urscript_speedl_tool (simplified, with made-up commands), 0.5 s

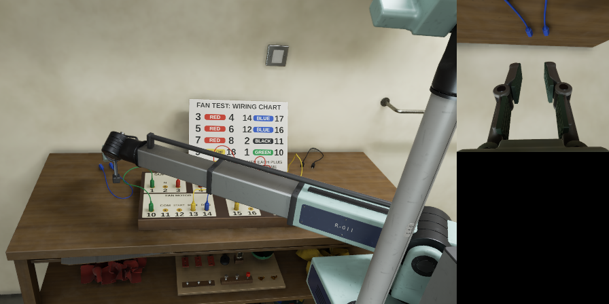R -358 760 1251, -28 64 72, -93 1 -36, 28. Base. Camera 884, 4 49 87, 100 -9 0

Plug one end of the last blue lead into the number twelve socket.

speedl(in_tool([0.008, 0.018, 0.100, -0.09, -0.06, -0.07]), a=5)
rq_move(180)
set_base([0.000, 0.000, 0.000])
